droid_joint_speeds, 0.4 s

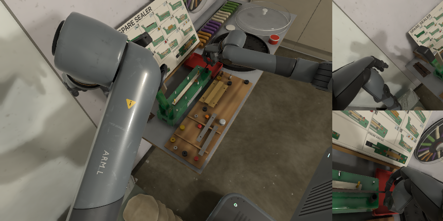R joints 21 46 -22 80 30 -53 42, 657 -423 935, 5 7 -100, 94 -34 2, 0, tips 17 37 107, 24 50 109, 6 45 66, -13 42 58. L joints 66 64 -36 118 65 -96 59, 583 167 1311, 0 0 -100, -100 0 0, 96, tips 17 13 122, 29 -106 123, 6 -107 125, -18 -107 121. Torso joints 782. Base. Camera 268 261 1660, 41 -37 -83, -74 -67 -7

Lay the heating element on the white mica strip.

[0.00, 0.04, 0.05, 0.09, 0.04, -0.10, 0.02, 1.00, 0.000, 0.000, 0.000, 0.000, 0.000, 0.000, 0.000, 0.000, 0.000, 0.000, 0.000, 0.000, 0.00, 0.00, 0.00, 0.00, 0.00, 0.00, 0.00, 0.00, 0.000, 0.000, 0.000, 0.000, 0.000, 0.000, 0.000, 0.000, 0.000, 0.000, 0.000, 0.000, 0.000, 0.000, 0.000, 0.000]
